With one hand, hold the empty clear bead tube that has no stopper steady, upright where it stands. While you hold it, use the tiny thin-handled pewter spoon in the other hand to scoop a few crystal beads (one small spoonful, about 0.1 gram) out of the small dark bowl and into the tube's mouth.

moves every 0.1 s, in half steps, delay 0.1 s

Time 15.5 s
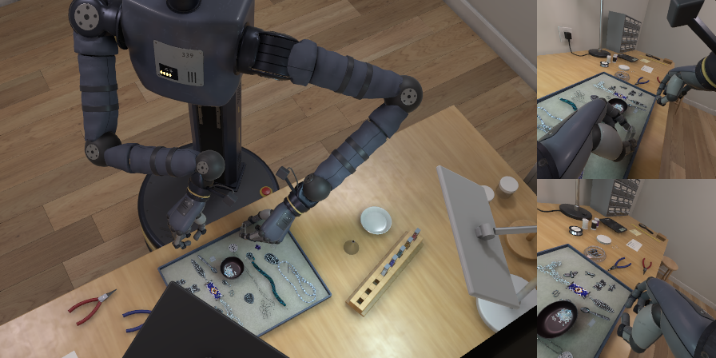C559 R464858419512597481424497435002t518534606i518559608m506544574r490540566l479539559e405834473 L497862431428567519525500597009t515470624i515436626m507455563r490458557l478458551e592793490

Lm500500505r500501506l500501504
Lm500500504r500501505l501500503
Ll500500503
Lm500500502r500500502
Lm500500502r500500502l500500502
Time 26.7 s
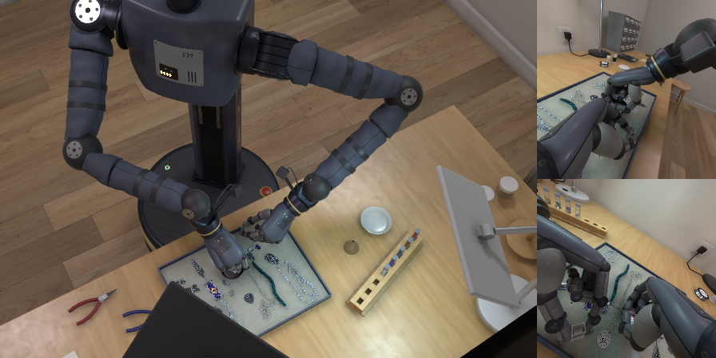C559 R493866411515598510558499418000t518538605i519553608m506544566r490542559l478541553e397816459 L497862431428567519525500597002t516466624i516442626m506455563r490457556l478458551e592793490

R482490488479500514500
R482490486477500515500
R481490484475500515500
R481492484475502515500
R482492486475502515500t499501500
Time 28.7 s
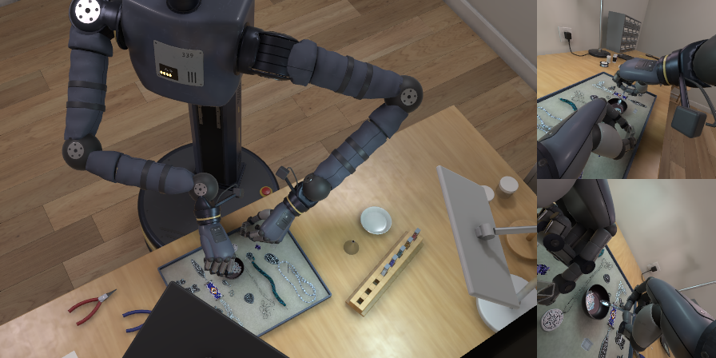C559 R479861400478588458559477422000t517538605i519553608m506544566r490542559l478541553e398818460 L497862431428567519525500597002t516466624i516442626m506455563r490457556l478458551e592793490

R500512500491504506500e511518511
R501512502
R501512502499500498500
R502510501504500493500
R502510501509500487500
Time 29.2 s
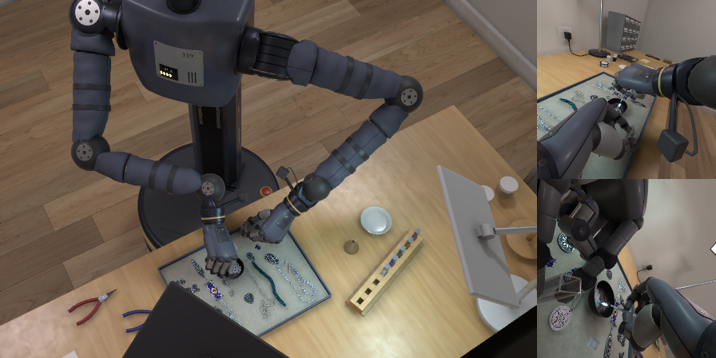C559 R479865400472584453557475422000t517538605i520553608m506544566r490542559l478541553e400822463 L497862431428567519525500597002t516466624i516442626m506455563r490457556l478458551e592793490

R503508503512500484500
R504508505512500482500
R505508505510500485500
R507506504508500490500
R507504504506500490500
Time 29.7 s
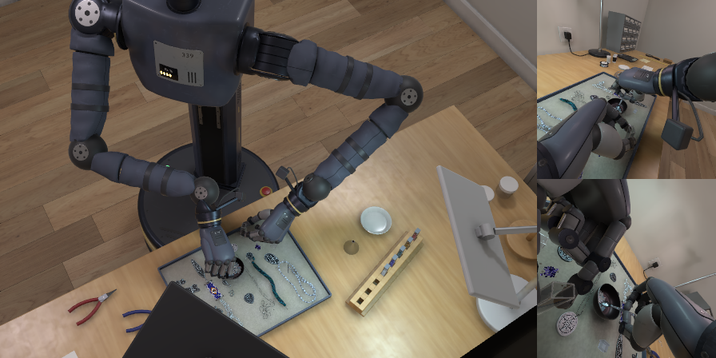C559 R481868401485591462553475419000t517538605i520552608m506544566r490542559l478541553e398825465 L497862431428567519525500597002t516466624i516442626m506455563r490457556l478458551e592793490

R508502506506500490500
R506502507508500490500
R505502505508500490500
R502500501508500490500
R500496500508500490500
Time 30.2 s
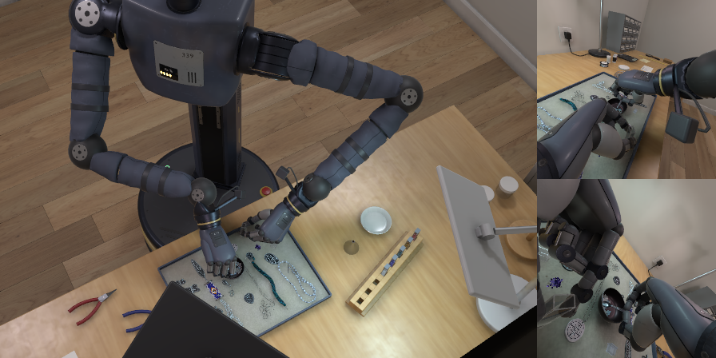C559 R483869403494595468551475418000t517538605i520552608m506544566r490542559l478541553e397826466 L497862431428567519525500597002t516466624i516442626m506455563r490457556l478458551e592793490

R500494500503498495500
R498492501499500502500
R498488499495500505500
R499488498496500507500
R498492499497500505500
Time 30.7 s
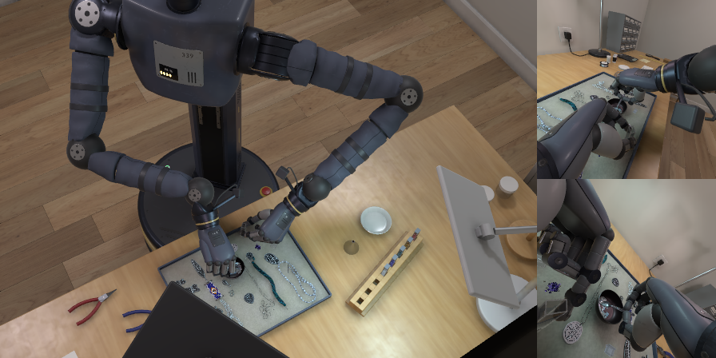C559 R483867402495595469551475418000t517538605i520552608m506544566r490542559l478541553e396826465 L497862431428567519525500597002t516466624i516442626m506455563r490457556l478458551e592793490

R496494499
R495496497
R495496497503500497500
R495500497509500489500
R495502497514500482500e480498503
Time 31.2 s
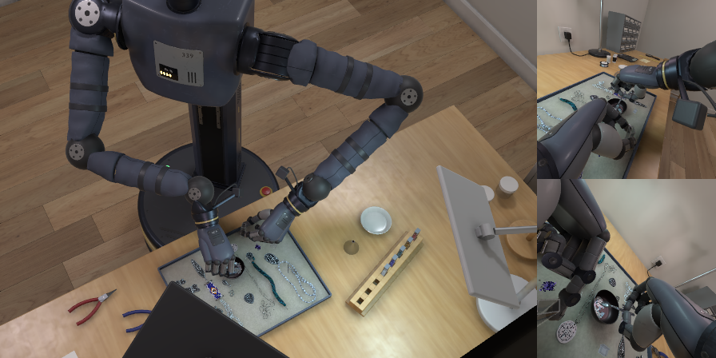C559 R482865402494595468551476418000t517538605i520552608m506544566r490542559l478541553e396825465 L497862431428567519525500597002t516466624i516442626m506455563r490457556l478458551e592793490

R495504497515500477500
R495504497515500477500
R498504499515500479500t501501499i500498499
R498504499515500479500
R497506497515500477500
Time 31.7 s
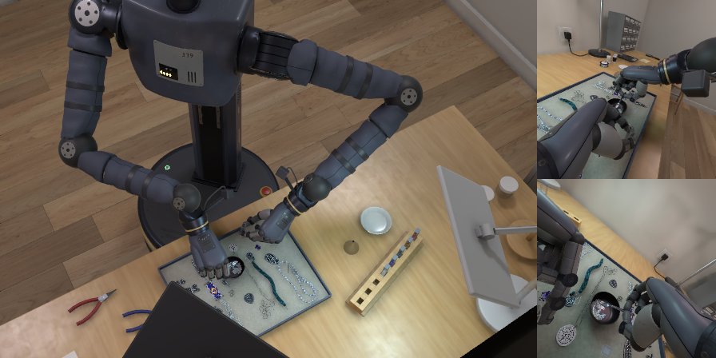C559 R482866402515597483546478414000t517538605i519552608m506544566r490542559l478541553e390826467 L497862431428567519525500597002t516466624i516442626m506455563r490457556l478458551e592793490

R498504499515500477500
R498498501514500482500
R498496501511500487500
R500492500504500493500
R500490500
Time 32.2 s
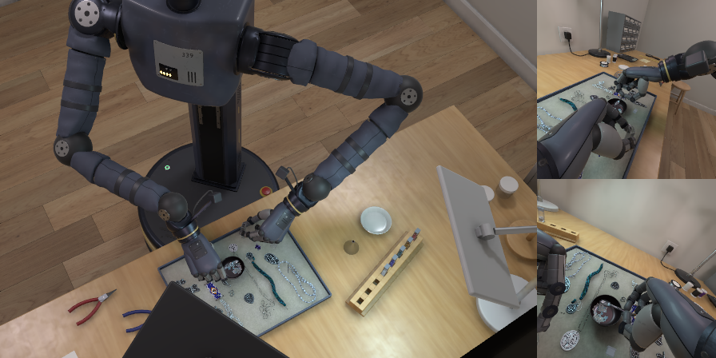C559 R482866402531595494543481412000t518538605i519552608m506544566r490542559l478541553e387826468 L497862431428567519525500597002t516466624i516442626m506455563r490457556l478458551e592793490

hold
R500498500
hold
hold
Lt500485495i502513496
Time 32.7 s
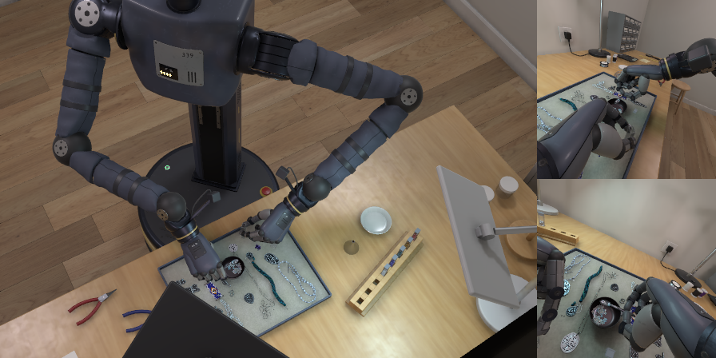C559 R482865402531595494543481412000t518538605i519552608m506544566r490542559l478541553e387826468 L497862431428567519525500597002t516466624i516442626m506455563r490457556l478458551e592793490

hold
hold
hold
hold
R499498498496500507500
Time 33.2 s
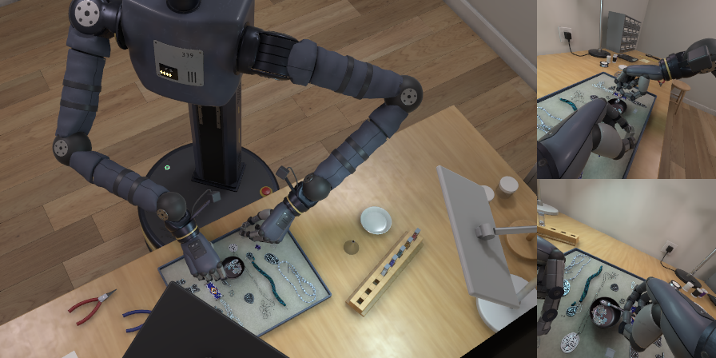C559 R482865402531595494543481412000t518538605i519552608m506544566r490542559l478541553e387826468 L497861431428567519525500597002t515466624i516442626m506455563r490457556l478458551e592793490

R497496497490500515500
R496494495484500519500
R496494495483500521500e509490489
R497496497482500524500
R499498496482500526500
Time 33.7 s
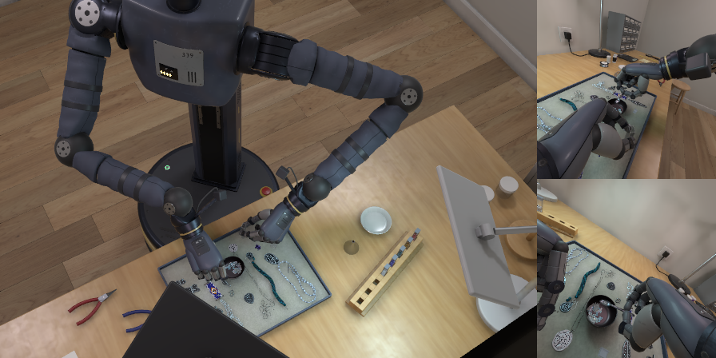C559 R481864400518597484546478414000t518538605i519552608m506544566r490542559l478541553e389824466 L497861431428567519525500597002t515465624i516442626m506455563r490457556l478458551e592793490

R499496498484500525500
R499496498484498523500
R499496498482498524500
R501496498482500524500
R502498499484500523500 Lt502486496
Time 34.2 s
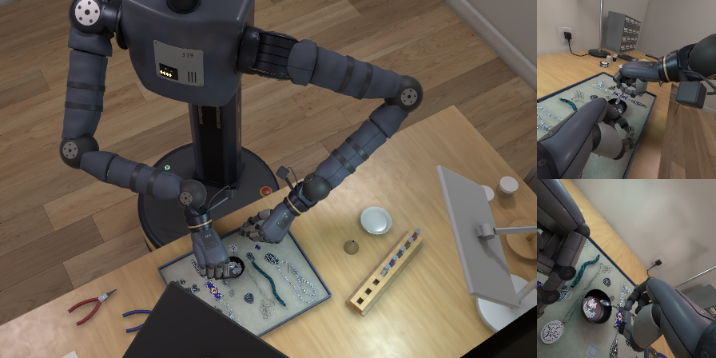C559 R480863399493594466553474419000t518538605i519552608m506544566r490542559l478541553e395823464 L497861431428567519525500597002t515465624i516442626m506455563r490457556l478458551e592793490

R502500499484500523500
R502500499482500524500e520490490
R502500499484500523500
R502504499490500515500
R502510501496500507500
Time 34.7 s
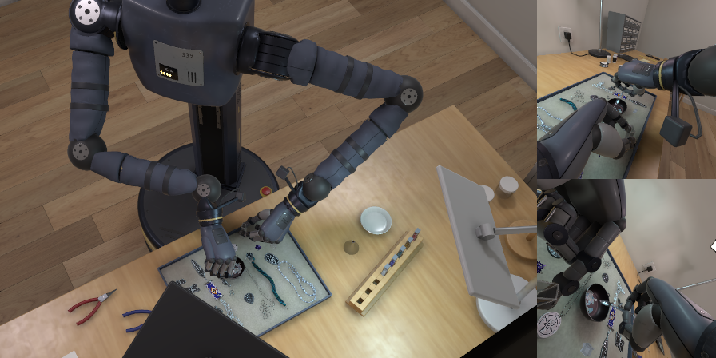C559 R480862398475585453558474423000t518538605i519552608m506544566r490542559l478541553e399821462 L497861431428567519525500597002t515465624i516442626m506455563r490457556l478458551e592793490

R501512502
R501512502501500498500
R502512501504500493500
R503508503507500488500
R504506505509500487500
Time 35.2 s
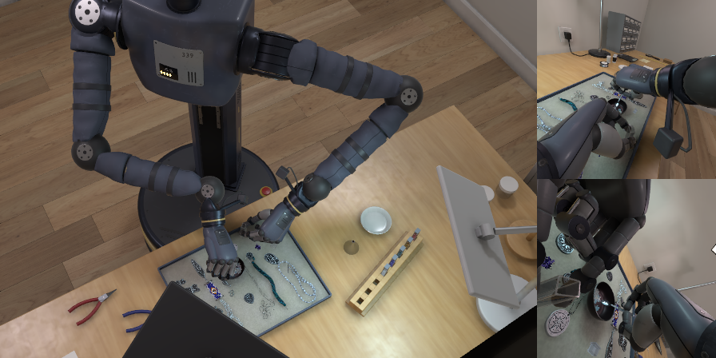C559 R481866399476585453558474423000t518538605i519552608m506544566r490542559l478541553e400823463 L497861431428567519525500597002t515465624i516442626m506455563r490457556l478458551e592793490

R505506505511500487500
R506506507507498488500
R506504509506500490500
R506502509505500495500
R506502509503500495500
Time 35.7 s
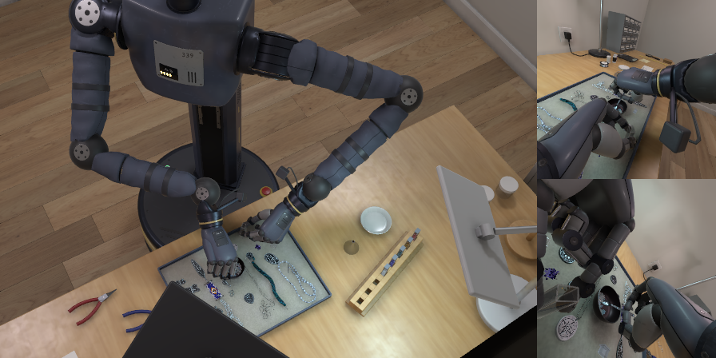C559 R482867400485590459555474421000t518538605i519552608m506544566r490542559l478541553e399824464 L497861431428567519525500597002t515465624i516442626m506455563r490457556l478458551e592793490

R505502509505500495500
R502500506506500492500
R501500502509500487500
R500500500512500482500
R498498499510500485500
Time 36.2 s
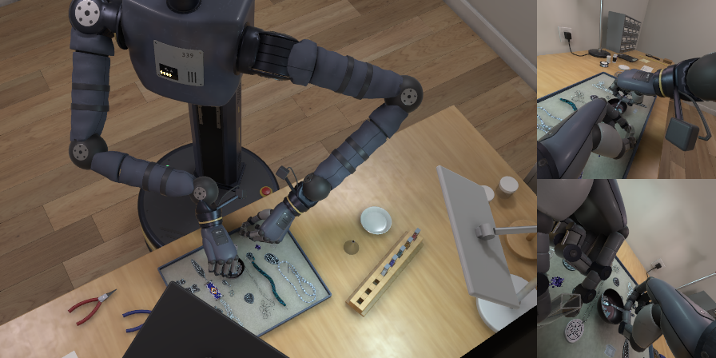C559 R484868402493594465553474419000t518538605i519552608m506544566r490542559l478541553e397826466 L497861431428567519525500597002t515465624i516442626m506455563r490457556l478458551e592793490

R496496499506500490500
R495494497503500495500
R497494497
R497494497
R495494497
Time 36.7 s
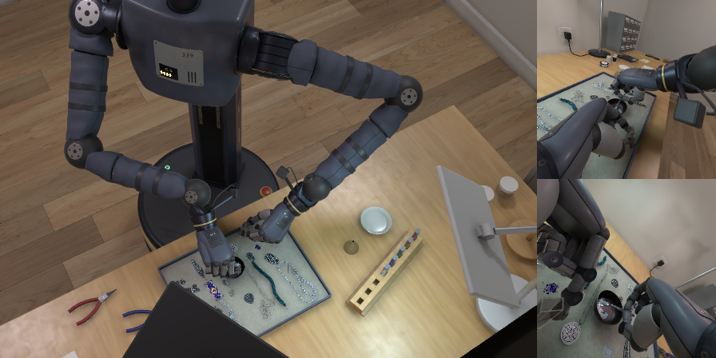C559 R483867402499595470551474418000t518538605i519552608m506544566r490542559l478541553e395825466 L497861431428567519525500597002t515465624i516442626m506455563r490457556l478458551e592793490

R495494497502500499500
R495496497503500497500e492492494
R495500497508500490500
R493502498513500480500
R493502498516500477500
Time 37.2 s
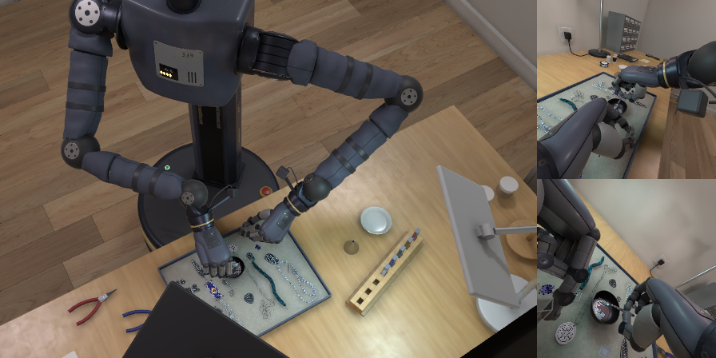C559 R482866401503596472550475417000t518538605i519552608m506544566r490542559l478541553e393824465 L497861431428567519525500597002t515465624i516442626m506455563r490457556l478458551e592793490

R496502499516500477500
R498504499516500475500
R499506498516500475500
R498502499515500479500
R498494501512500484500
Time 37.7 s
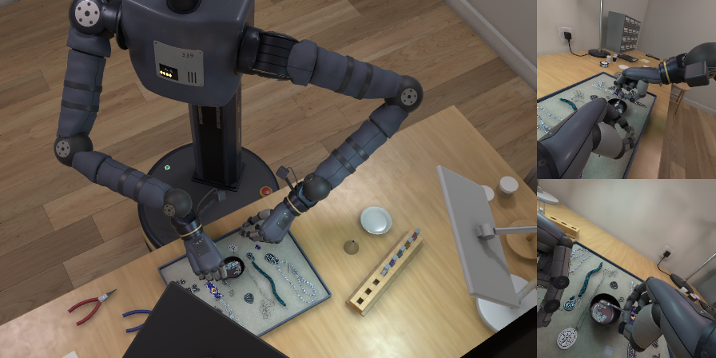C559 R482867401525596488544477413000t518538605i519552608m506544566r490542559l478541553e388826467 L497861431428567519525500597002t515465624i516442626m506455563r490457556l478458551e592793490

R500490500506500492500
R500490500
hold
hold
hold
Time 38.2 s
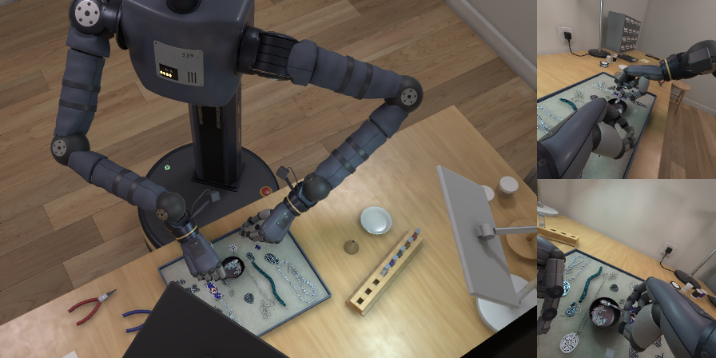C559 R482865402532594493543479412000t518538605i519552608m506544566r490542559l478541553e386825467 L497861431428567519525500597002t515465624i516442626m506455563r490457556l478458551e592793490

hold
hold
R502496506
R501492512
R501486518
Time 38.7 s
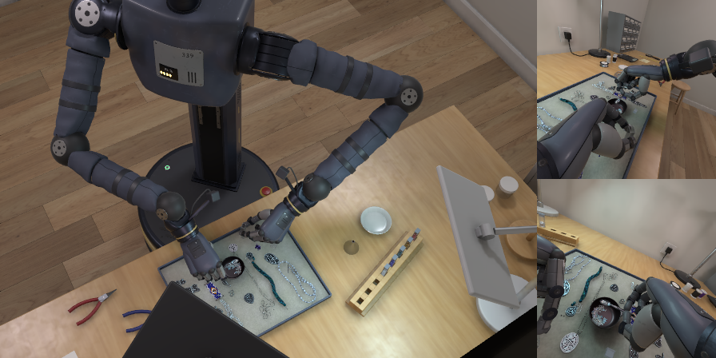C559 R482864403532594493543479412000t518538605i519552608m506544566r490542559l478541553e386826468 L497861431428567519525500597002t515465624i516442626m506455563r490457556l478458551e592793490

R503482526
R504480530e490498503
R505482532
R503484534
R504486536
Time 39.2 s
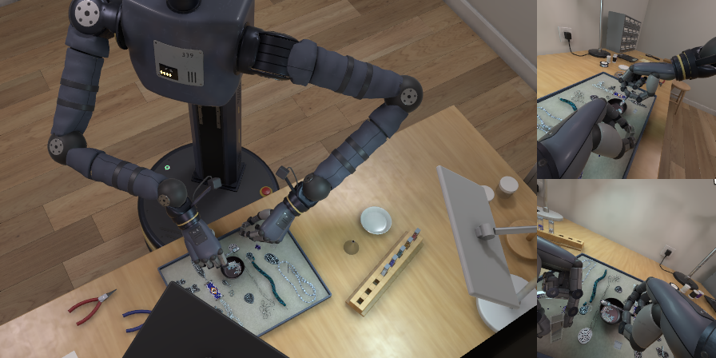C559 R483860410532594493543479412000t518538605i519552608m506544566r490542559l478541553e384826469 L497861431428567519525500597002t515465624i516442626m506455563r490457556l478458551e592793490

R502488537499500502500
R502490537
R501492533499498502500
R501496527499498502500
R501498518
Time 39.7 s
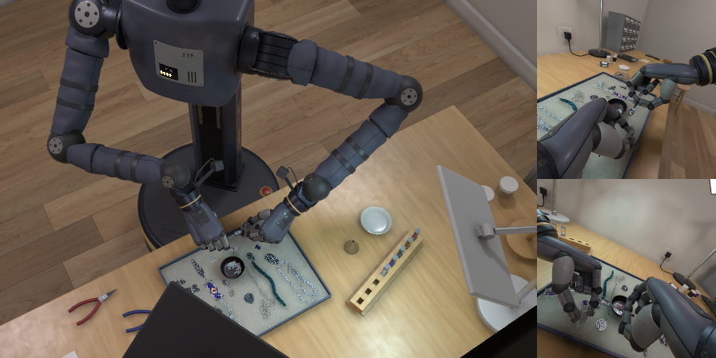C559 R484857420530595491544478413000t518538605i519552608m506544566r490542559l478541553e382829472 L497861431428567519525500597002t515465624i516442626m506455563r490457556l478458551e592793490

R501498510
R499500504501500502500
hold
hold
R500498500
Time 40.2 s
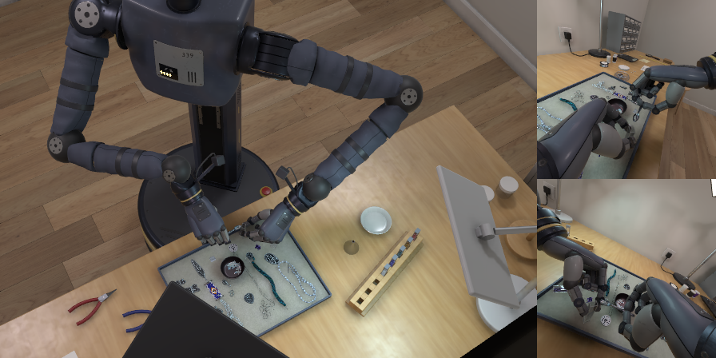C559 R484857422529595492544479413000t518538605i519552608m506544566r490542559l478541553e382829472 L497861431428567519525500597002t515465624i516442626m506455563r490457556l478458551e592793490

hold
hold
hold
R502498501495500505500
R504498505491500511500
R504496507490500515500 Li503515495
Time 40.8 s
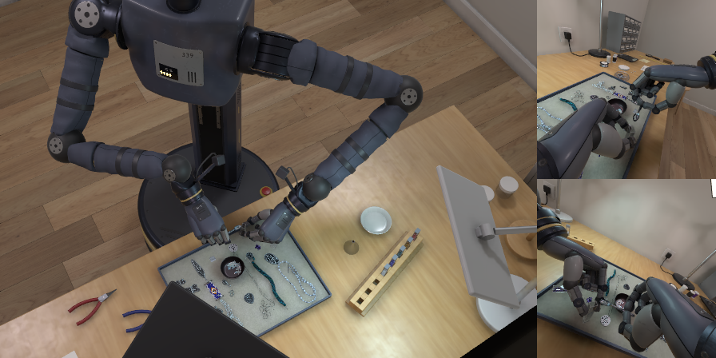C559 R484856422527596489545478413000t518538605i519552608m506544566r490542559l478541553e383829472 L497861431428567519525500597002t515465624i516442626m506455563r490457556l478458551e592793490

R504494507488500518500
R504494505488500518500e517490485
R503494503488500518500
R505492503486500518500
R505492503488500518500
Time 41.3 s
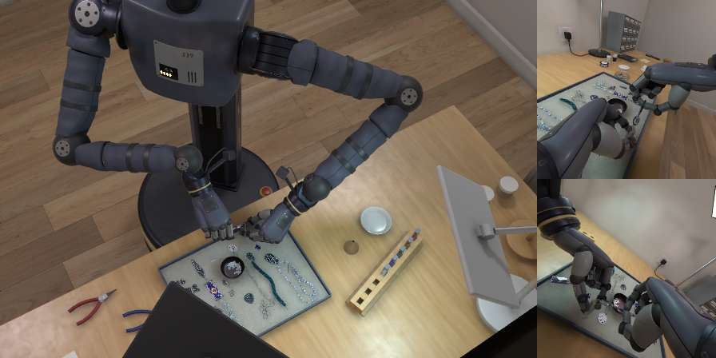C559 R484855423511597478548476416000t518538605i519552608m506544566r490542559l478541553e388827468 L497862431428567519525500597002t515465624i517442626m506455563r490457556l478458551e592793490

R504492505488500518500
R503492503486500518500
R505492503488500516500
R505494503488500518500
R505494505488500518500
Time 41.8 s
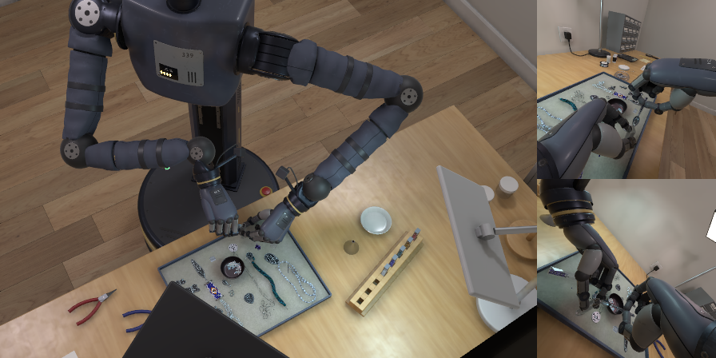C559 R485853423497595468552474419000t518538605i519552608m506544566r490542559l478541553e393825466 L497862431428567519525500597002t515465624i517442626m506455563r490457556l478458551e592793490

R505492505488500518500
R505492505488500518500e526498495
R505492503486500518500e526510505 Lt502487495
R505494505488500516500e525514510
R505494505489500513500
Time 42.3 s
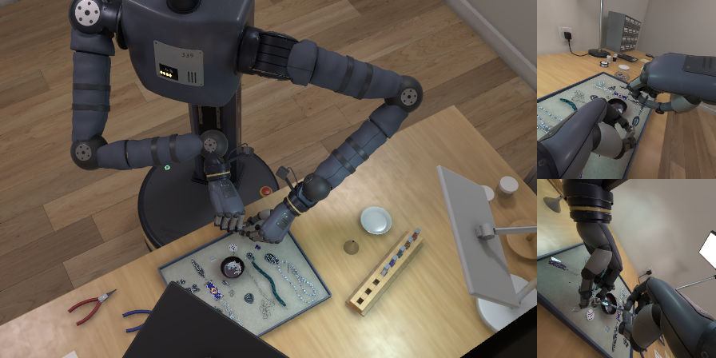C559 R486851424481588457557474422000t518538605i519552608m506544566r490542559l478541553e400824464 L497862431428567519525500597002t515465624i517442626m506455563r490457556l478458551e592793490

R503496503492500510500e517510508
R502498501496500507500
hold
hold
Lt503486496
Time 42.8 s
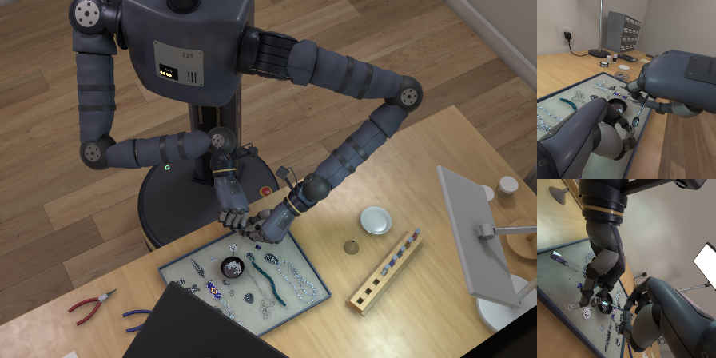C559 R486849425474583451559474423000t518538605i519552608m506544566r490542559l478541553e404826466 L497862431428567519525500597002t516466624i517442626m506455563r490457556l478458551e592793490

hold
hold
hold
hold
hold
